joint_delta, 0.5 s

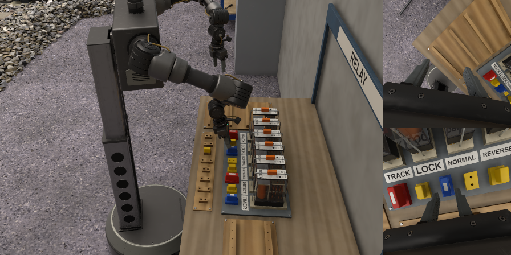R joints 68 12 -121 99 -61 -45 9, 426 -129 73, 30 -6 -95, -20 -98 0, 32. L joints 94 42 -112 120 -72 -13 8, 454 290 267, 9 4 -99, 38 -93 0, 71. Torso joints 904. Base. Camera 102 -1559 1255, 8 80 -60, 99 -12 -3

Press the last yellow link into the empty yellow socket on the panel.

R437414448569380414734500 L500499500499500500500500 B500500500
